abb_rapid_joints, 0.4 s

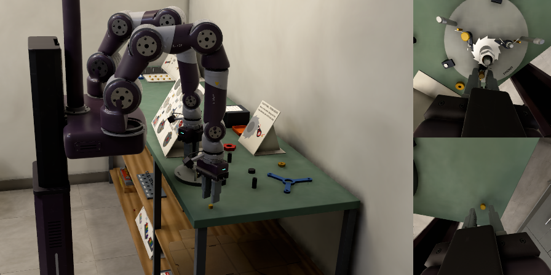R joints 13 25 45 109 2 1 -39, 320 -249 40, 0 0 -100, 41 -91 0, 30. L joints -29 27 42 101 0 10 -31, 340 36 53, 0 0 -100, -87 -49 0, 20. Torso joints 796. Base. Camera -170 -1611 756, 31 89 -34, 95 -31 4
T_ROB_R: MoveAbsJ [13.1,24.8,45.1,109.4,1.8,0.8,-39.3], vmax, fine, tool0;
T_ROB_R: g_MoveTo 30.0;
T_ROB_L: MoveAbsJ [-28.7,26.8,41.8,100.7,-0.3,10.3,-31.4], vmax, fine, tool0;
T_ROB_L: g_MoveTo 20.3;
Set_torso [795.6];
Set_base [0.0,0.0,0.0];

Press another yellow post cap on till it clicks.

T_ROB_R: MoveAbsJ [13.2,24.3,45.9,108.9,2.7,1.0,-40.2], vmax, fine, tool0;
T_ROB_L: MoveAbsJ [-28.6,24.6,41.3,102.2,-0.2,11.5,-31.5], vmax, fine, tool0;
T_ROB_L: g_MoveTo 19.5;
